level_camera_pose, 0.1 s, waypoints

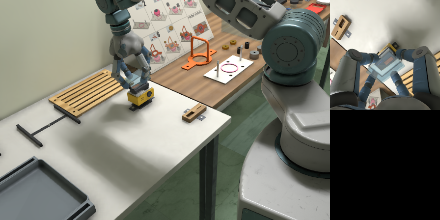R -129 540 919, 15 99 -2, -73 13 67, 46, tips 0 -32 156, 47 0 157, 0 33 157, -47 0 157. Base. Camera 648, -4 60 80, 100 6 0
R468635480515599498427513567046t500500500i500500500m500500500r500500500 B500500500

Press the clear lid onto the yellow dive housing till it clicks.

R468641480515599498427512567031t500515494i467500488m500475488r533500488 B501500500
